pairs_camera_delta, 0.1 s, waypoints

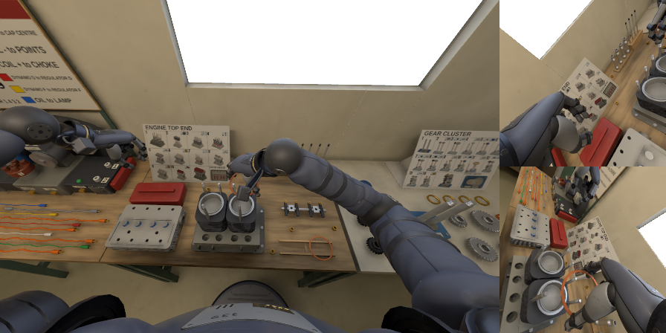R -18 54 520, 3 59 80, -77 -50 40, 89, tips 15 -7 125, 24 99 126, 6 96 125, -10 41 61, -22 40 56. L -359 -17 524, 0 65 76, -44 68 -58, 24, tips 15 -27 124, 24 -67 125, 6 -67 125, -10 -40 66, -22 -39 59. Base. Head 2 49. Camera 740, 0 -65 -76

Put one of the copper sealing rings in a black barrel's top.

R: position x=-32 y=-1 z=-1 rotation rx=+0.0 ry=-2.8 rz=-2.4 grip=-15 thumb thumb_x=+0 thumb_y=+3 thumb_z=+1 index index_x=+0 index_y=-2 index_z=+0 middle middle_x=+0 middle_y=-1 middle_z=+0 ring ring_x=+0 ring_y=+0 ring_z=+0 little little_x=+0 little_y=+0 little_z=+0 | L: position x=+0 y=+0 z=+0 rotation rx=+0.1 ry=+0.4 rz=+0.5 grip=-1 thumb thumb_x=+0 thumb_y=+0 thumb_z=+0 index index_x=+0 index_y=+0 index_z=+0 middle middle_x=+0 middle_y=+1 middle_z=+0 ring ring_x=+0 ring_y=+0 ring_z=+0 little little_x=+0 little_y=+0 little_z=+0
